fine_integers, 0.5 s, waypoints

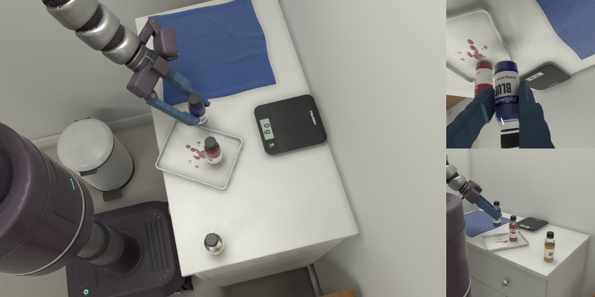R 493 152 120, 59 -42 -69, 60 80 2, 39. Camera 500 -338 1041, 2 37 -93, 97 -22 -7
49301,15217,12032,7473,22286,-2928,3876

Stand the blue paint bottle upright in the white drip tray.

42381,11513,7840,8549,22055,-3515,2922
